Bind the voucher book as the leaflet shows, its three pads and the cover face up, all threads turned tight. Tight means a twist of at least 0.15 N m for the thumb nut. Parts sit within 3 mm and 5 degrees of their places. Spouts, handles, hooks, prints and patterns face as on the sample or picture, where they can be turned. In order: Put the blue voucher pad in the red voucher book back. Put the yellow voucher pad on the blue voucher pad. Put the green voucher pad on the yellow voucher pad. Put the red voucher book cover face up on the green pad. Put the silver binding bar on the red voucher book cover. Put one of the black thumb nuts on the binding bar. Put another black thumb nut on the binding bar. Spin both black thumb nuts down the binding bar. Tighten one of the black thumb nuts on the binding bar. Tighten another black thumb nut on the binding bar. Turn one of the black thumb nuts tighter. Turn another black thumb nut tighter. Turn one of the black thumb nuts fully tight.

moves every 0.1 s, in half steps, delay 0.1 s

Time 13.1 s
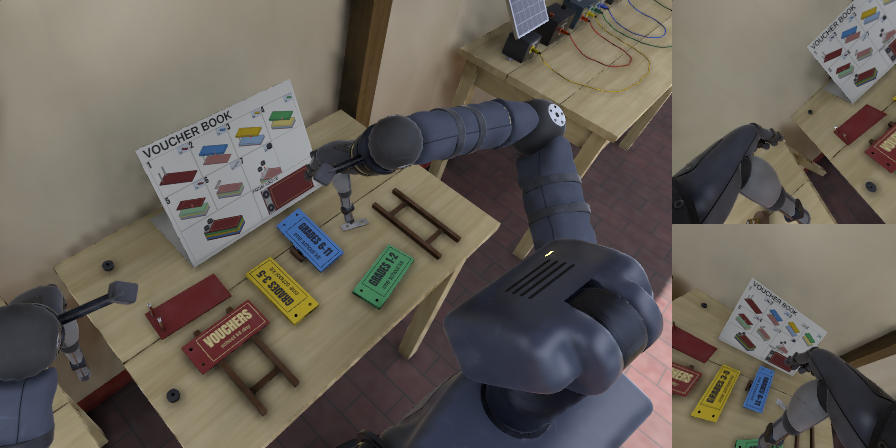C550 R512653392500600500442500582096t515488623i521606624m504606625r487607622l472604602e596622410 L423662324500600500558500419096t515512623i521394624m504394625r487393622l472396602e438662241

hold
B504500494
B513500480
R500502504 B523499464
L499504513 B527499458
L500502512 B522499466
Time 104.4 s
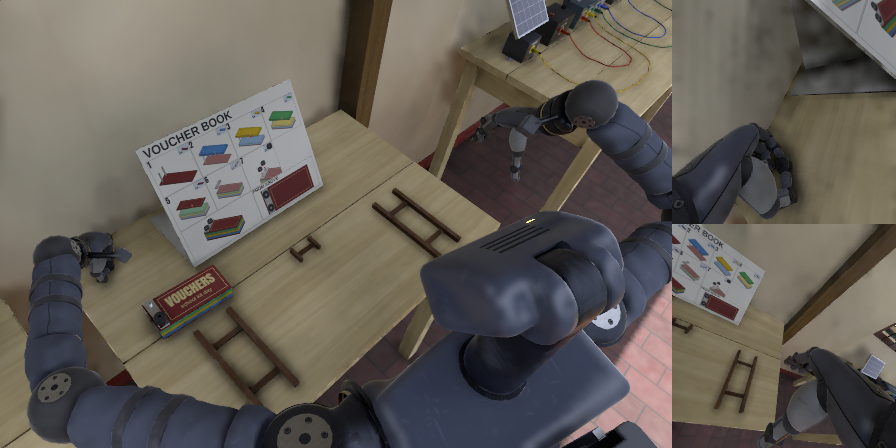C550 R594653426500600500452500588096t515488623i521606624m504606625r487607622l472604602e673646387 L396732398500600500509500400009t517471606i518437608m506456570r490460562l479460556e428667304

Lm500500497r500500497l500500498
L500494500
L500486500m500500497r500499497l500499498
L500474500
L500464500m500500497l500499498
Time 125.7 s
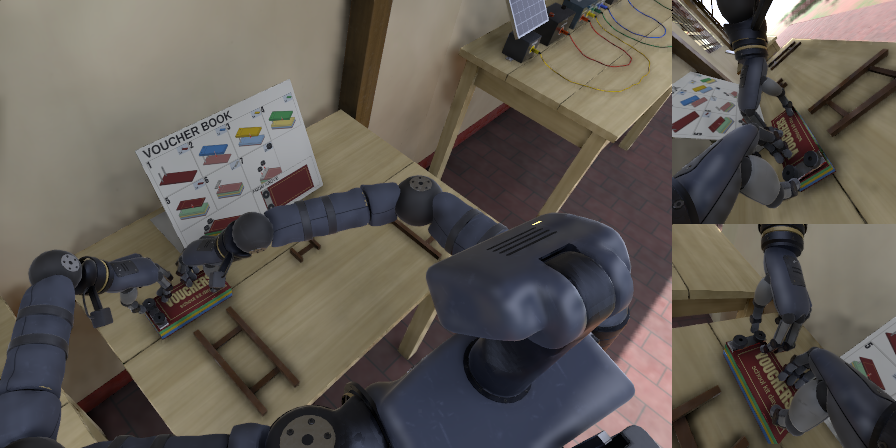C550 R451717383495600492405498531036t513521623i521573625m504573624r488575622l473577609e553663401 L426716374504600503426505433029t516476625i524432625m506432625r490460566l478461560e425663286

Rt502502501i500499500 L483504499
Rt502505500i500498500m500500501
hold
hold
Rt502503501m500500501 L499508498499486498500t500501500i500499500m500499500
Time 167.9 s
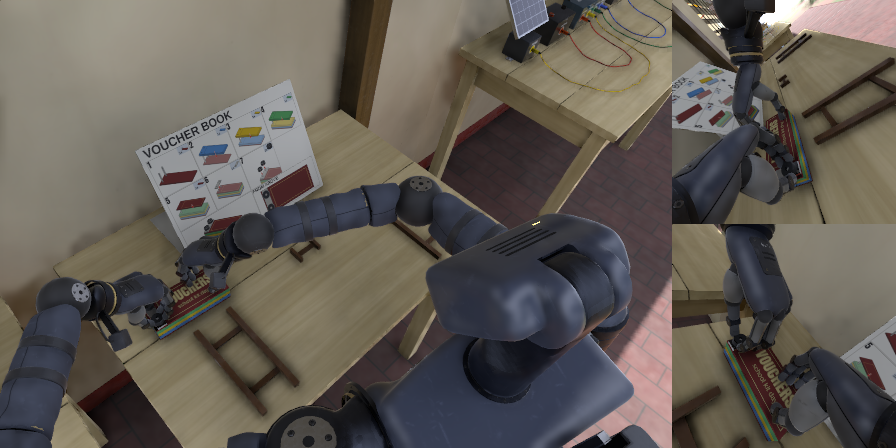C550 R451717382495600493405497531033t514524623i521572625m505574624r488575622l473577609e554663401 L434715361503600503426505433014t515469624i524440625m506440625r490460563l479461557e426659272

Rt501498501i500501500 L494506506502580503500t502472489i497513495m499515493r500500497l500500498
L494506506502580503500t503469487i497515494m500516492r500500497l500500498
Rt501497501 L494504506501564502500t502468486m501517492l500500498
Ri500501500m499500501 L494504506500532500500r500499497l500499498
Rt501500501i500499500 Lt502470488i497514495m499516492
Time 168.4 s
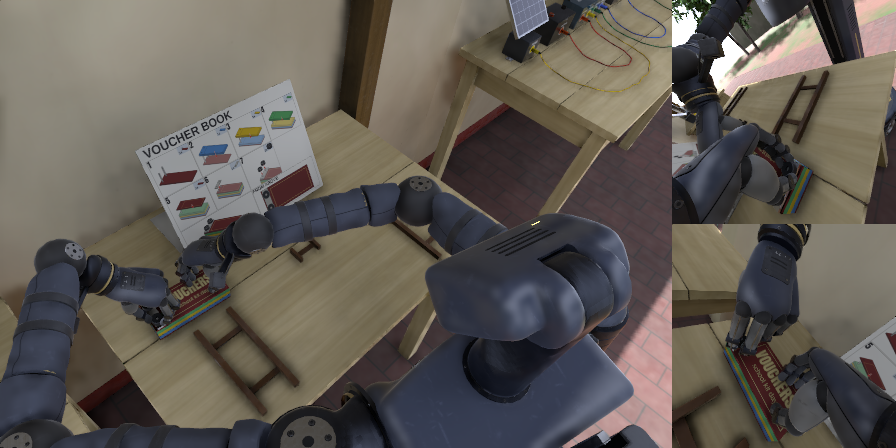C550 R451718383495600493405497531034t514523622i521572625m505573624r488575622l473577609e554663401 L434715362504600504401504490014t516469624i524440625m507440625r490460559l479461553e425662287

Rt501503501m500499501 L495506503t501477491i497510496m498513493l500499499
Rt502504501i500498500m500499501 Lr499499499l500499499
hold
Rt501503501 Lm498513494r500499499l500499499
Rt501501501i500501500m500499501
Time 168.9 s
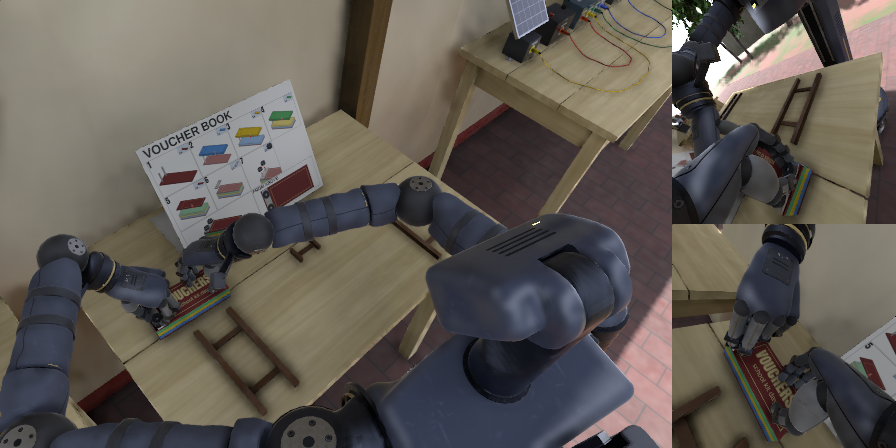C550 R451717382495600493405497531033t514524622i521571625m504574624r488575622l473577609e554663401 L434716361504600503400504494014t515470624i523440625m507440625r490459557l478459551e425663288

Rt501500501 L494506506
Rt501499501i500502500m500500501 L494506506500500500500t503473490i498512496m500514493r499499499
Rt501498502 Lt503470488i498514495m500516492
Lt504467486i498515494m499517491
Rt501500501 Lt502477491i498510496m499512494r500499500
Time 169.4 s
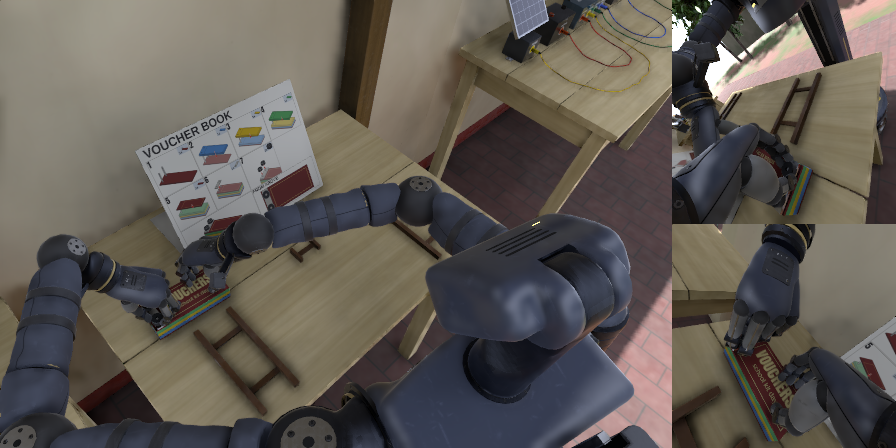C550 R451718382495600493405497531034t514524622i521572625m504574624r488575622l473577609e554663401 L434716361503600504400504494014t515469624i524440625m507440625r490458556l478458551e425663288

Ri500499500 L493506504499498498500t500492498i499503499m500504498r501500500
Rt501500501m500499501 L494506506499494498500t500501500i499499500m501499500e500492496
Rt501501501 L494506506499488498500t500502500i500498500m501498500
L493506504499482498500t500503500i500497500m500497500r499500500
L493508504499470498500t500504500i500496500m500496500
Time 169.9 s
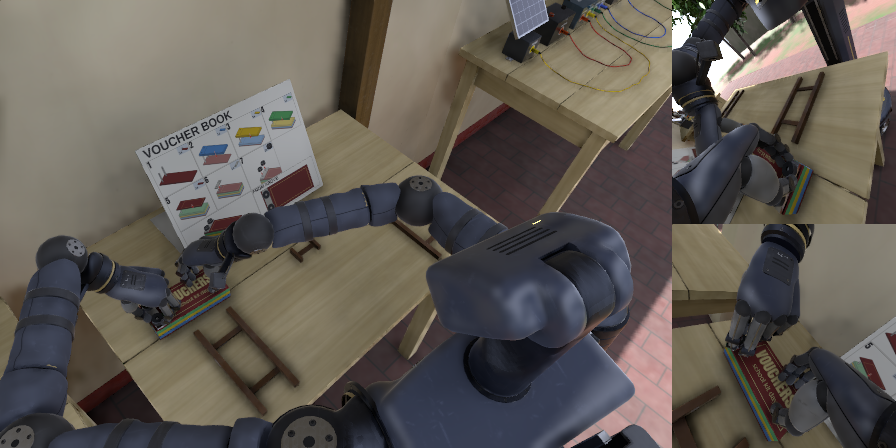C550 R451718382495600493405497531034t514524622i521572625m505574624r488575622l473577609e554663401 L434715362504600503401504489018t515471624i524438625m506438626r491458556l478458551e425661287

L495508503499454498500t500505500i500493500m500493500r499500503l500502504
L495506503496432498500t500503500i500495500m500495500r500501504l500501503
Rt501500501 L495504503495416496500r500502507l501502506
L495504503498410497500r500500504l501501503
Rt501500502 L495504503498410497500t500496501i500503501m500505500r500501506l501501505
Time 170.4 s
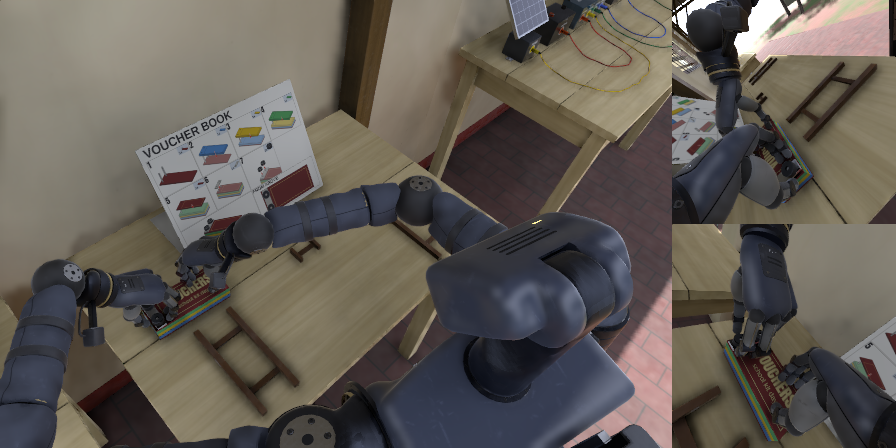C550 R451718382495600493405497531034t514524622i521572625m505574624r488575622l473577609e554663401 L434716362503600503425504434030t515476624i524431625m506431625r490459561l478460556e426659269

Ri500501500 L495506503498414497500
L493506504498420497500t500496500i500505500m500506500
R500548504t501499501 L495504503500442496500t500494500i500507500m500506500
Rt501498501m499500501 L495504503500474496500i500507500m500506500
L493506504499494498500t500500499i500506500m500501500
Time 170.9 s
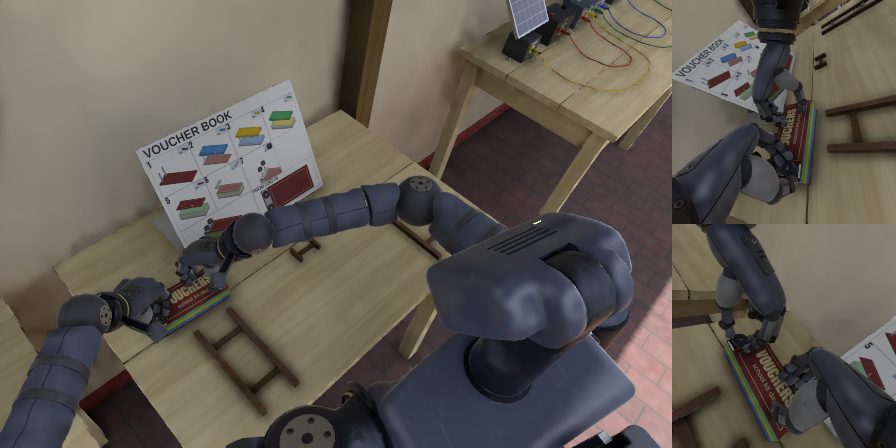C550 R451717382495600493405497531034t514524623i521572625m505574624r488575622l473577609e554663401 L434716361503600504481505402018t515471625i524438626m506438626r490460566l479461559e429656259

Rt501498502i500501500 Lt500497499i500502499m500503499
Rt501500501i500499500m500500501 L495506503500508500500t502483495i498508497m499509496r500500498l500500499
Rt501501501 L495506503500518500500t503471489i497513494m499514493r500500497l501500497
Rm500499501 L493506504500538500500t503473490i498512495
L493506504500562500500t503475491i498513495r500500497l501499497e489504535
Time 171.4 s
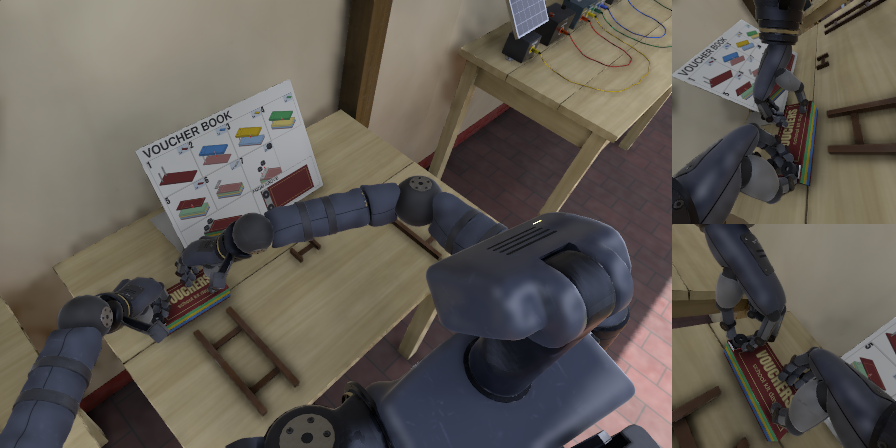C550 R451717382495600493405497531034t514524622i521572625m504574624r488575622l473577609e554663401 L434716361503600504476505403015t515469624i524440626m506439626r490460564l479461558e428656260

L494506506501578502500t502476491r500500497l501500497e488512550
Rt501500501m500500501 L494504506504582502500t502474490m499513494e488516557
Rt501499501i500501500 L495506503504582502500t502470487i497515494m499514493r500500497l500500498e490516563
Rt501499502 L496506505502582503500t503467486i497516494m499516493l500500498
L494506506501582502500t503466485i496517493m500517492r500499497
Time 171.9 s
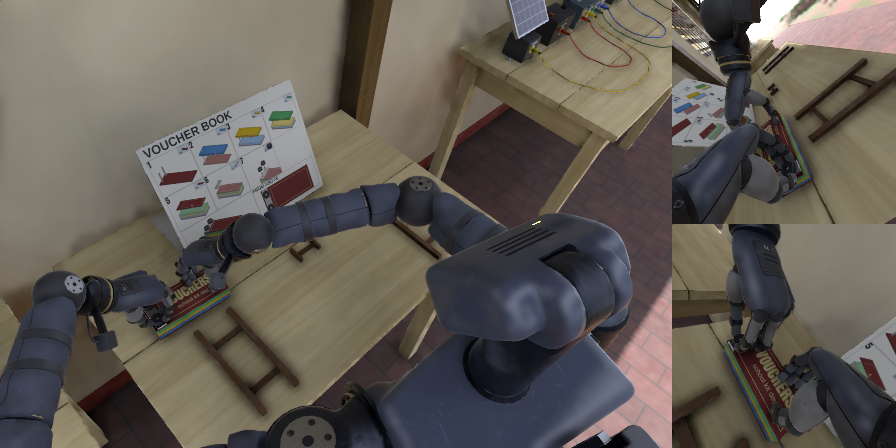C550 R451718382495600493405497531034t514524622i521572625m504574624r488575622l473577609e554663401 L434716361503600504420505440014t515469624i524440625m505440625r490460560l479461554e426659273

Rt501501501 L494504506501580502500l500499498
Rt501501501i500499500m500499501 L494504506501560502500r500499498
hold
L496504505500506500500
Li498518493m500515492r500499499l500499499
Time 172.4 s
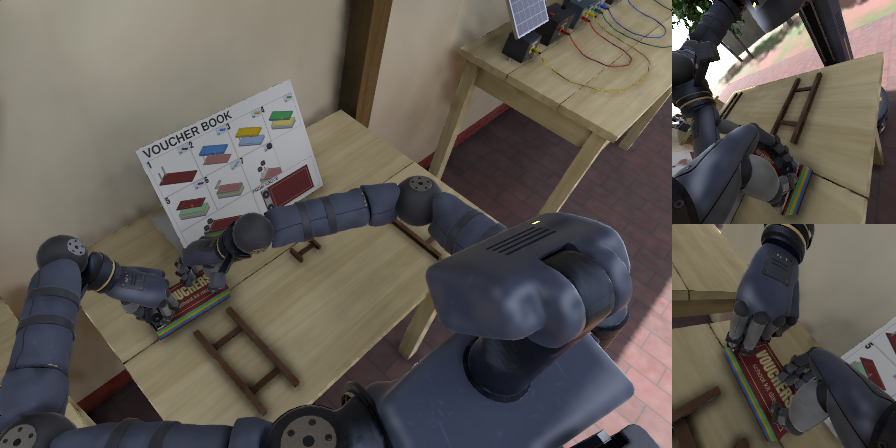C550 R451717382495600493405497531033t514524622i521571625m504574624r488575622l473577609e553663401 L434716361504600503400504493014t516469624i522440625m505441625r490459557l478460552e425662288

Rt501500501i500501500m500500501 Lt501467485i498517493
Rt501499501 L494506506t500483495i499508498m500507497
L494506506500496500500t501500500i499500500m499500500r500501501l500501501
L494506506499492498500t500502500i499498500m499499500
Rt501501501i500499500m500499501 L494506506499486498500t500503500i499497500m499497500
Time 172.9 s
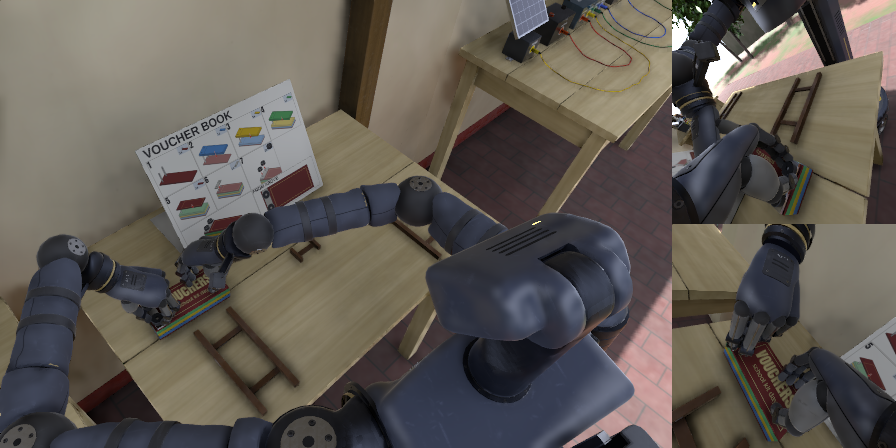C550 R451718382495600493405497531034t514524622i521572625m504573624r488575622l473577609e554663401 L434716362503600504400504493015t517470625i523439626m506440626r490459556l478459551e425662288

Rt501503501 L493506504499474498500t499503500i500496500m500496500e499490475
Ri500498500 L493506504499460498500t499506500i500493500m500492500r500500502l501500502
L495506503496440498500t499504500i501494500m501494500
Ri500499500 L494506501495420496500t499502500i501497500r500500505l501501505
Rt501501501i500501500 L492506503498410497500
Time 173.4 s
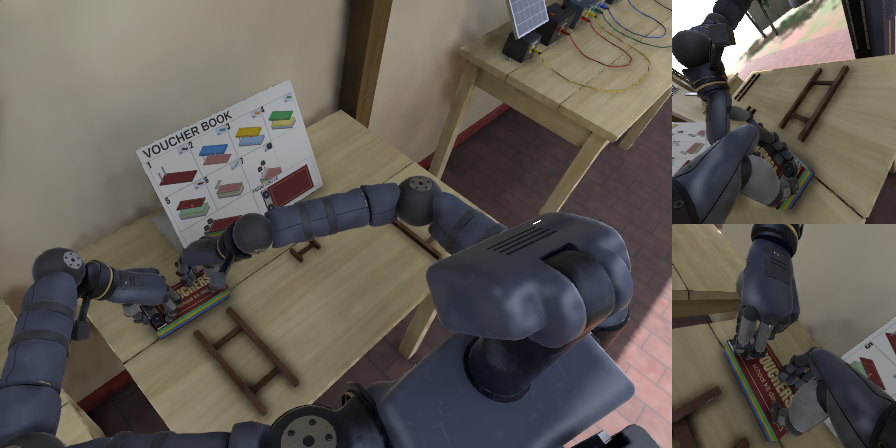C550 R451718382494600493405497531033t514524622i521571625m505574624r488575622l473577609e554663401 L434716362503600503408504461029t516476625i522432626m505432626r490460559l479460553e425661280

Rt501500501 L494506501498408497500t499497500i501502500m500502500r500500506l500501505
Rt501499502i500502500m499500501 L495504503497412495500t499493500i501506500m500506500
L495506503497418495500t500493500
L496506505498432497500t500494500i500506500m500506500
Rt501500501m500499501 L496504505499462498500t500499500i500506500m500506500
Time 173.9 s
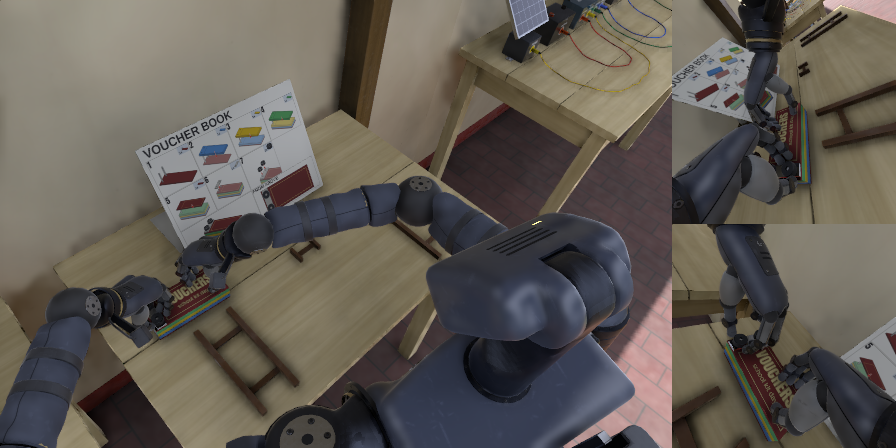C550 R451717382495600493405497531034t514524622i521572625m504574624r488575622l473577609e554663401 L433716362503600503466504406021t515471625i524436626m506436626r490460566l479461559e428656261

Ri500499500 L496506505499488498500i500506500m500506500
L493506504499498498500m500501499
L495506503499502498500t503486496i499505498m500505497r500500499
L495506503500514500500t504472490i497510495m499511494r500500497l500499498
L495506503500530500500t505466486i497514493m499515492l501500497
